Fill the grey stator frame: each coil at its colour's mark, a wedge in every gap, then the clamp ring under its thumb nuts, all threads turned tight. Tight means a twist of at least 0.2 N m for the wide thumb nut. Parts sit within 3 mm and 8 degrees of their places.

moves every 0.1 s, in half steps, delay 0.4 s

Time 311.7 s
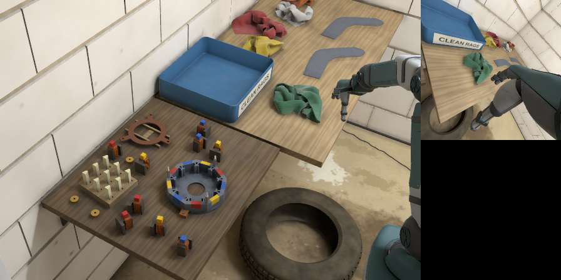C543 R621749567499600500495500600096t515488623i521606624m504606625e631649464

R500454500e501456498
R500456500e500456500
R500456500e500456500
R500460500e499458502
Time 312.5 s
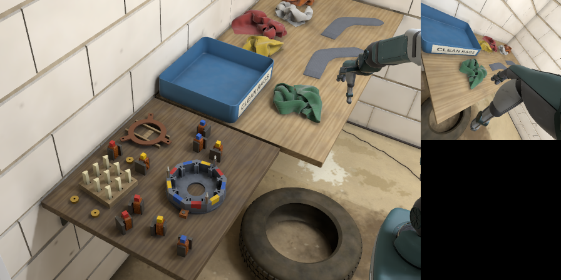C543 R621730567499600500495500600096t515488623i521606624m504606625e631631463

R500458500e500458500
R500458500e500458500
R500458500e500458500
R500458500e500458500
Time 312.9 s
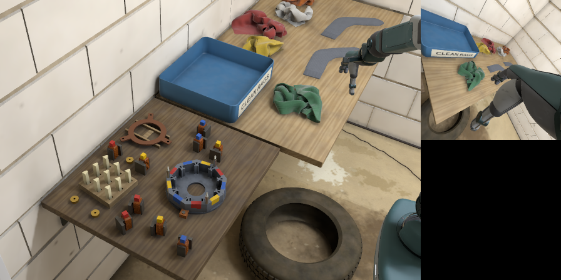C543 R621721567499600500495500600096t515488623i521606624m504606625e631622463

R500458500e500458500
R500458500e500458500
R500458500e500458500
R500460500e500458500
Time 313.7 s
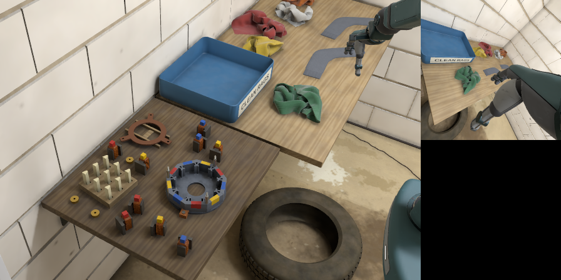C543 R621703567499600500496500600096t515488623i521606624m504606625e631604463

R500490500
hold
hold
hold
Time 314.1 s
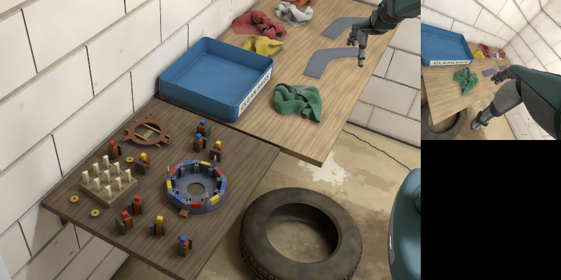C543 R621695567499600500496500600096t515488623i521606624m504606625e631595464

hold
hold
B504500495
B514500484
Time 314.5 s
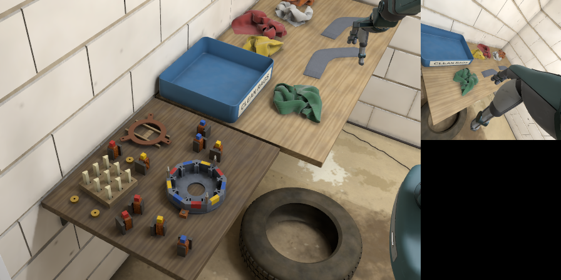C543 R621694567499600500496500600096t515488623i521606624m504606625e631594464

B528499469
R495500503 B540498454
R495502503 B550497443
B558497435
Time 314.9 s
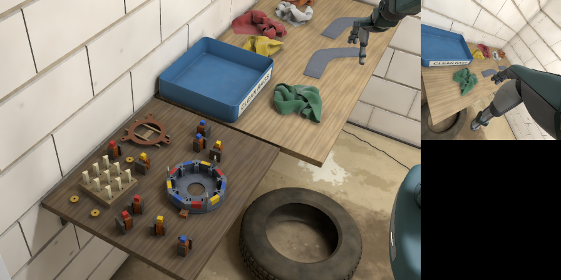C543 R622694567499600500496500600096t515488623i521606624m504606625e631594464

R504500501 B563496430
B565496426
B565496426
B561496431
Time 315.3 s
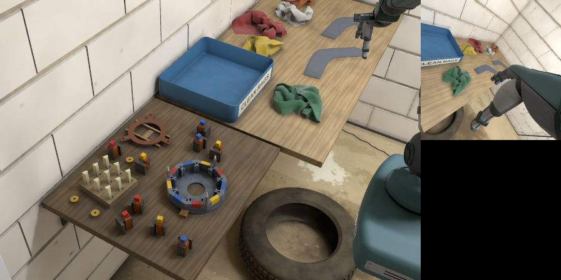C543 R629694576499600500511500599096t515488623i521606624m504606625e624594472

B555496437
B546497449
B535498463
R501498498 B522499477
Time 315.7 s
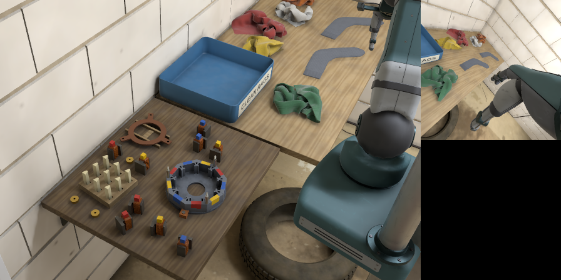C543 R641694588499600500532500595096t515488623i521606624m504606625e614594487

B509499490
R499498496
hold
hold
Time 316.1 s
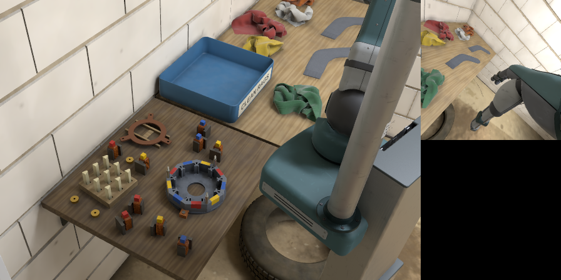C543 R650694595499600500545500589096t515488623i521606624m504606625e609594499

hold
R481510507500496500500 B500500500
R458520508500492500500
R416538514500484500500
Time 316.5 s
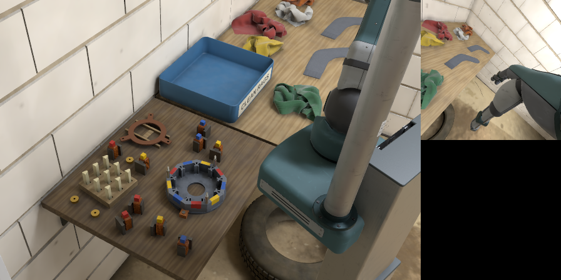C543 R650694595499600501545500589096t515488623i521606624m504606625e608594501

R377554521500478500500
R340570518500472500500
R319580506500466500500
R309582490500464500500
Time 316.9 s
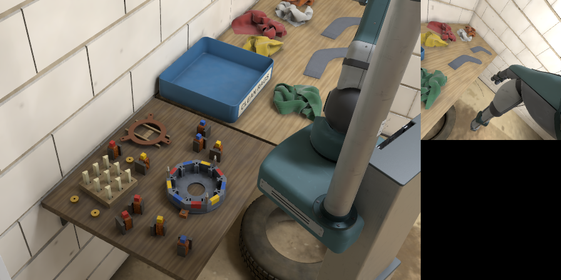C543 R644697596499600500542500591096t515488623i521606624m504606625e607594502

R309578476500464500500
R312574458500464500500
R317570443500464500500
R325568428499464502500
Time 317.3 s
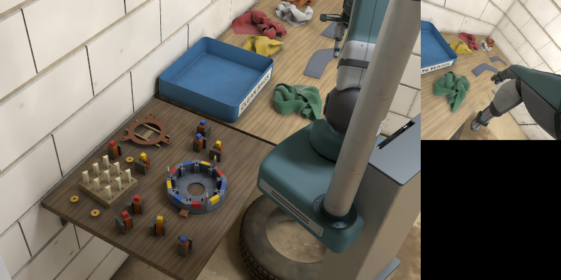C543 R611712598500600500521500598096t515488623i521606624m504606625e598596508

R333564416499464502500
R345560403499464502500
R355554391499464502500
R367550380499464502500
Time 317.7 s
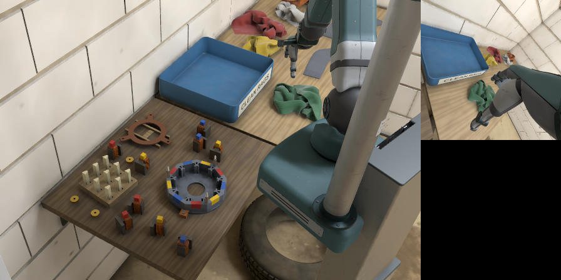C543 R574728589500600500495500600096t515488623i521606624m504606625e584600513

R379546374499464502500
R394542366500464500500
R408536362500464500500
R423532355499464502500
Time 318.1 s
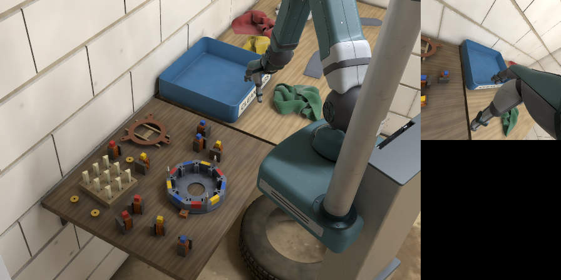C543 R544740568500600500469500595096t515488623i521606624m504606625e568603514

R435528355499464502500
R452522368499468502500
R466516390499472502500
R480510421498480499500
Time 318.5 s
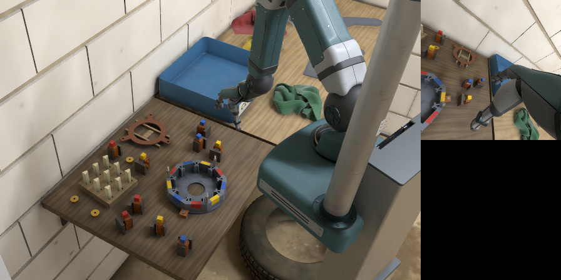C543 R525748541501600500446500584096t515488623i521606624m504606625e551607511

R488504450498488499500
R493502475
hold
R499500498
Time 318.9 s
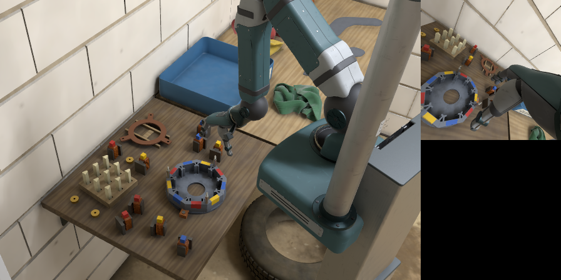C543 R516752516500600501429500570096t515488623i521606624m504606625e537611503

hold
hold
Rm500499500
Ri498500500m500485500
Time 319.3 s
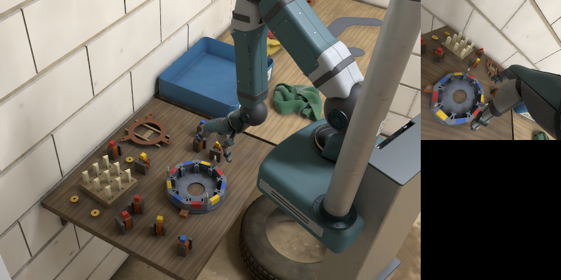C543 R515753512500600500426500567096t515488623i521606624m504606625e533612501

Ri496500500m500453485
Ri495500500m501445465
Rm502457453
Ri498500500m502481463
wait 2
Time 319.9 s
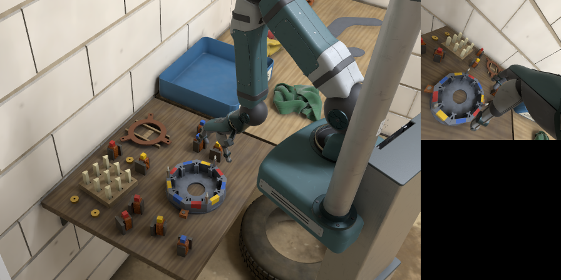C543 R515753512500600500426500567087t515488623i518605624m504574619e533612501

hold
R504514522507494498500t500511501i499489501
R507532546517490493500
R514556579525482487500t500515501i500487501
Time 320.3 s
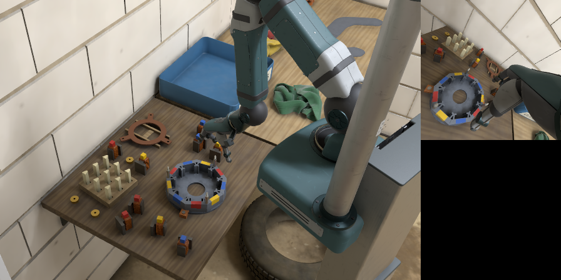C543 R515753512500600500426500567072t515488623i516605624m506544575e533612501

R516574605533474481500t500512500i500487500
R520582619539470476500t500513500i500487500
R522580615539470474500t500513500i500488500
R518564593532476478500t500512500i500488500
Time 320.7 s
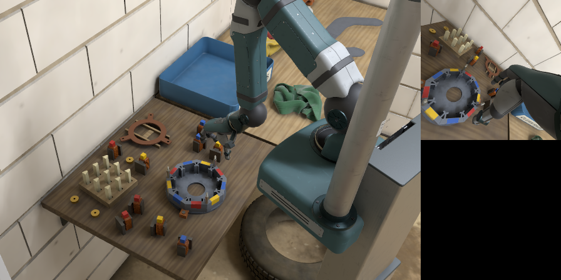C543 R516757518503600508423498563056t515498624i515595625m506543575e533616504

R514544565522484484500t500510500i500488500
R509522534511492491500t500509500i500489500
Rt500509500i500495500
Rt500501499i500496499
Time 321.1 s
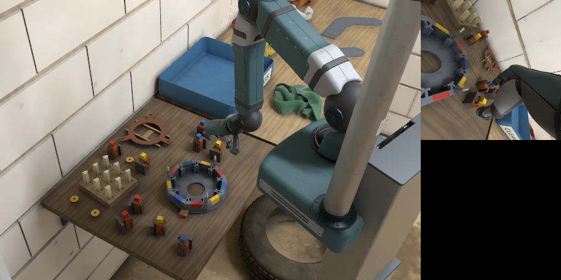C543 R520773543516592535411498546034t515513624i515580625m506543575e536634518

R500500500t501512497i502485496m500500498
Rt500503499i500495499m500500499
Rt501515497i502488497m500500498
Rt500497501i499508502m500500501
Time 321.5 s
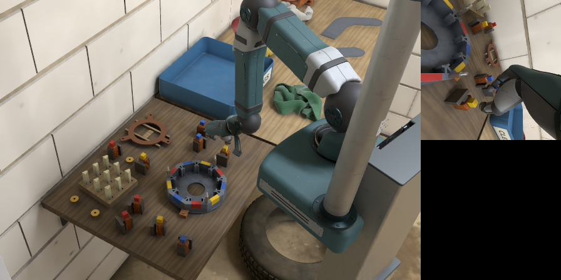C543 R522777549519589542409500541017t515524625i515569625m506543574e538641522

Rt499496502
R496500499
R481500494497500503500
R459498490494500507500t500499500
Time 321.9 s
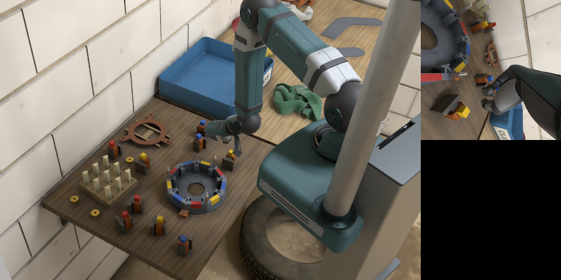C543 R522778549519589542409500541003t516533622i517558623m506543573e538641522

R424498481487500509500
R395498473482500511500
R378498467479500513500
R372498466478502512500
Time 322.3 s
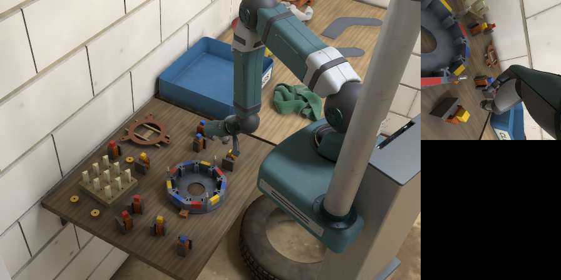C543 R519778549517590541409499541014t515526625i516567625m506543574e537641521

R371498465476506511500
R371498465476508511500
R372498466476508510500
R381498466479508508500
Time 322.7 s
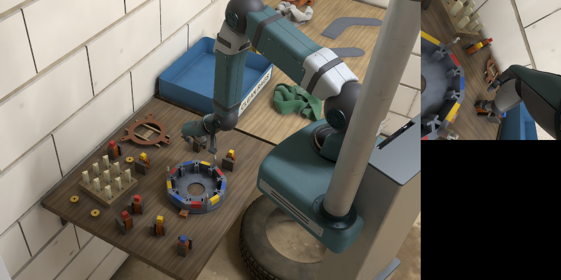C543 R497778543510595529409497541014t515526624i516567625m506543574e528639514

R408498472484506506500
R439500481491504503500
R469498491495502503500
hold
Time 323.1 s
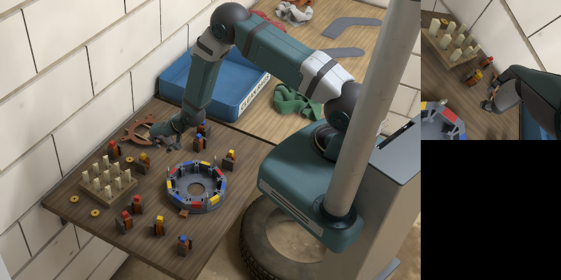C543 R471777536504599511411499546014t515526624i516567625m506543574e519641504

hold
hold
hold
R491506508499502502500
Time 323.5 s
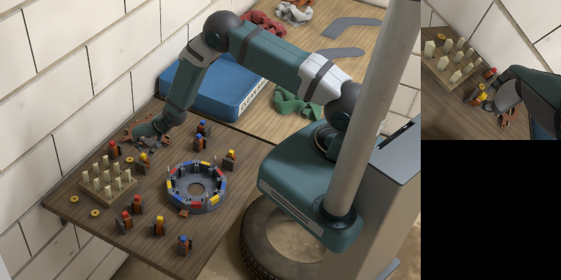C543 R459777532503600504413500549014t515526624i516567625m506543574e515644499

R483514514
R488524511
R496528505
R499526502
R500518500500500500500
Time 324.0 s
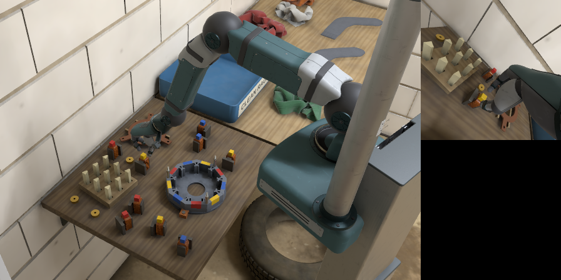C543 R458778533502600504413499550014t515526624i516567625m506543574e515645499

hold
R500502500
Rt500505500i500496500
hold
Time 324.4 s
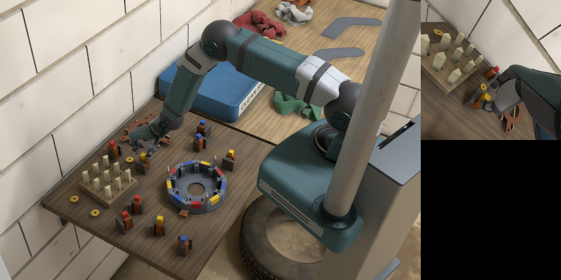C543 R457783534502600504413500550014t515526624i516567625m506543574e514651500

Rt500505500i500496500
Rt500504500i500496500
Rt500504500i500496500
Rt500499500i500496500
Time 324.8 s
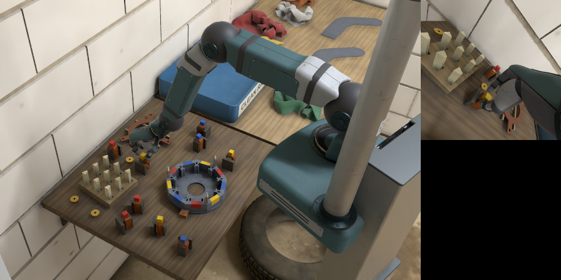C543 R457784534502600504413500550011t515528624i516566625m506543574e514652500

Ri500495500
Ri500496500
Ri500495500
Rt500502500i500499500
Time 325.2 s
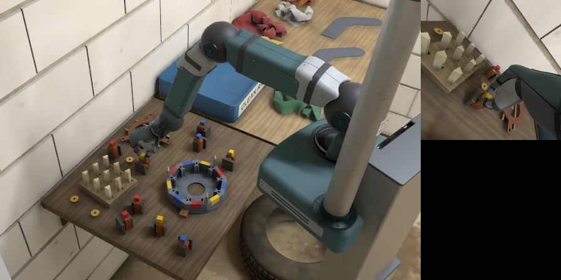C543 R457784534502600504413500550005t515532625i516561625m506543574e514652500

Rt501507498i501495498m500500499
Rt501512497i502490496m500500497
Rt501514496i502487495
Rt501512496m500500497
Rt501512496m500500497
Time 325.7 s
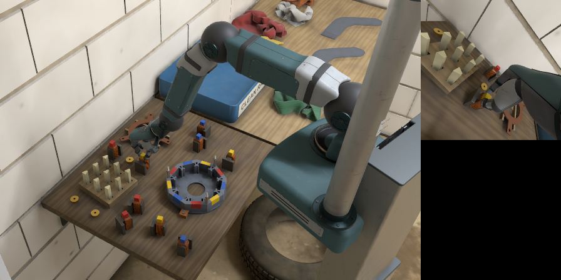C543 R457784534502600504413500550005t515530625i516557626m506543574e514652500

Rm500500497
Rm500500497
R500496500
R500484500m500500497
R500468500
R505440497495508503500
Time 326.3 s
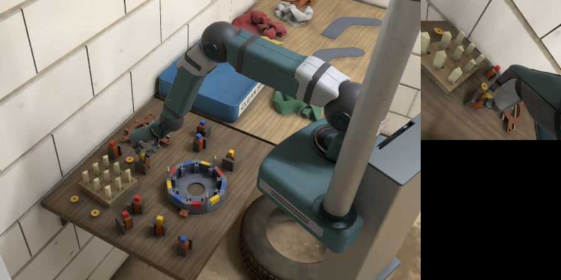C543 R457784534502600504413500550002t515532624i516556625m506544569e514652500

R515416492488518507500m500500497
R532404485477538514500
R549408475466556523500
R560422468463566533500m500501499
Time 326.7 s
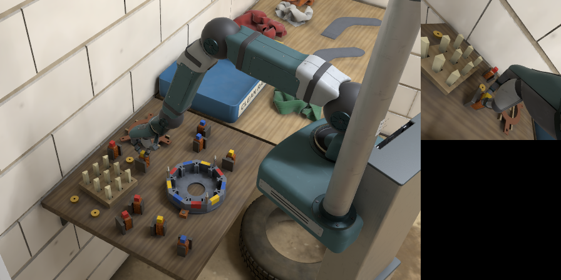C543 R457780534502600504414500550003t515532624i516556625m507544566e514649500

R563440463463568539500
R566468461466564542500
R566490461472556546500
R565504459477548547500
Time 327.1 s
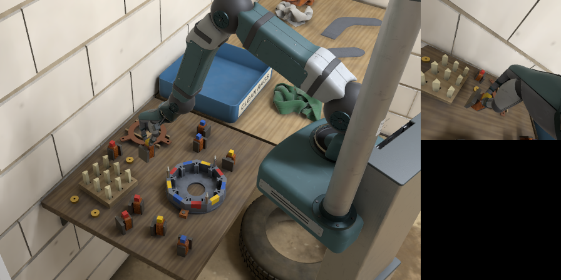C543 R464761530487598487433501575003t515533624i516556625m507544564e519630499

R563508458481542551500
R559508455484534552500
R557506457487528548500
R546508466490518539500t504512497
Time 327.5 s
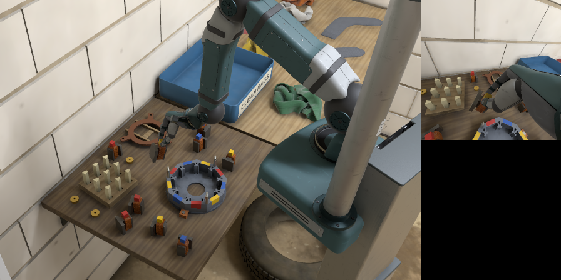C543 R477755521450584480471505596003t514533624i516556625m507545563e523623498

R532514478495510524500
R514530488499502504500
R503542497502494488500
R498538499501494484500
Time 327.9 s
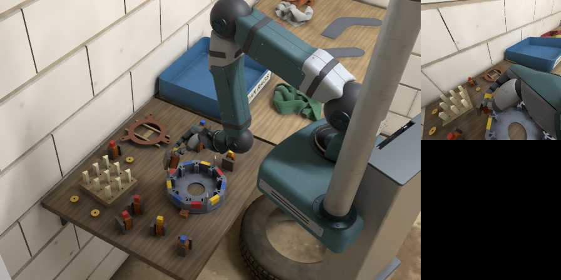C543 R488756513421560488492510599003t514533624i516556625m507545563e519636502

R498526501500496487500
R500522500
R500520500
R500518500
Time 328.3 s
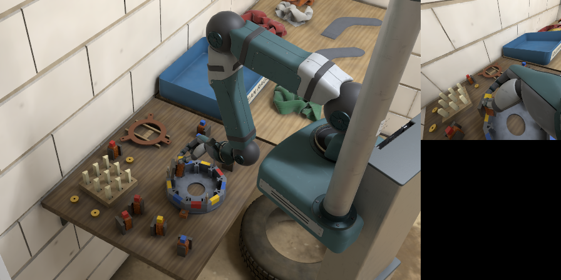C543 R491763511420559488492510599003t514533624i516556625m507545563e517646503

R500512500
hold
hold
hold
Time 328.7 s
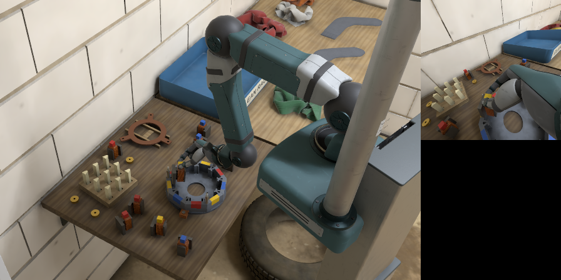C543 R490768511423562486491511599003t514533624i516556625m507545563e517649503

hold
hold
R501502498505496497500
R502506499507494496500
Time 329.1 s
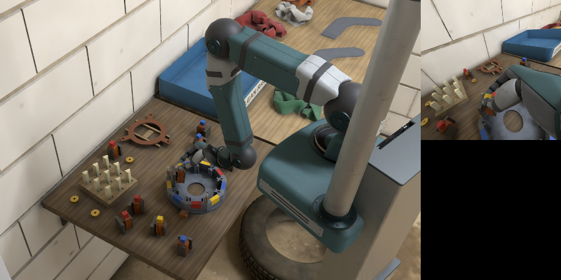C543 R491769511423562486491511599003t514533624i516556625m507545563e516651503

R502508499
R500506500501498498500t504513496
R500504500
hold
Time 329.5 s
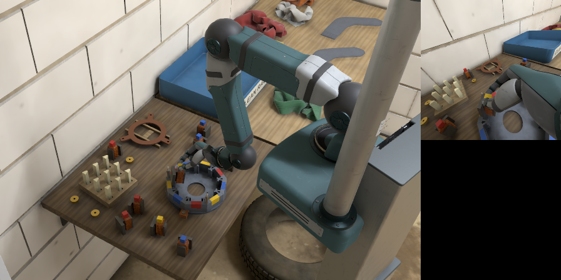C543 R491770511424563486490509599003t514533624i516556625m507545563e516651503

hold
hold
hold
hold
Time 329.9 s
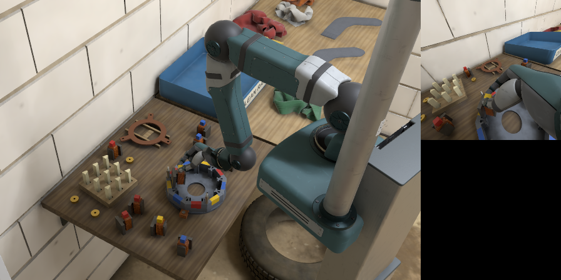C543 R491771511425564486489508599003t514533624i516556625m507545563e516653503

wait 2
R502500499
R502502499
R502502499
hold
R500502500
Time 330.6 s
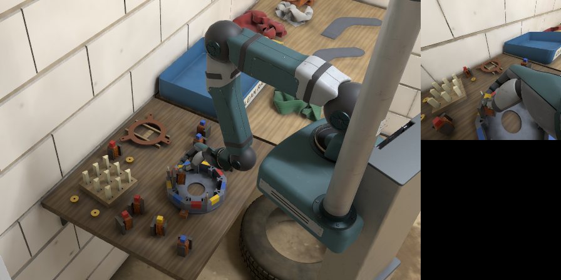C543 R491771511425564486489508599003t515533624i516556625m507545563e516653503

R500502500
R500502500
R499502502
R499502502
